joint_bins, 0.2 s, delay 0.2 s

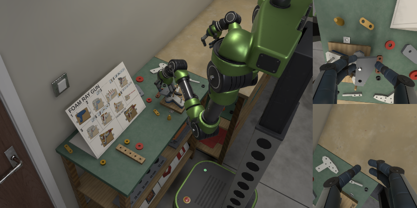R joints 48 0 124 46 -99 111, 422 -460 178, 23 -10 -97, -80 -58 -13, 17, tips 0 -18 145, 12 16 146, -12 16 147. L joints -37 4 106 -22 -78 -142, 466 -35 89, -2 -6 -100, 100 2 -2, 40, tips 0 31 145, 12 -26 147, -12 -26 147. Torso joints 708. Base. Camera -117 1025 1281, 35 -59 -73, -84 -54 3

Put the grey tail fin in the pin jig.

128 128 128 128 128 128 33 128 128 128 128 128 128 128 128 128 127 129 126 126 128 129 51 128 128 128 128 128 128 128 128 128 128 128 128 128
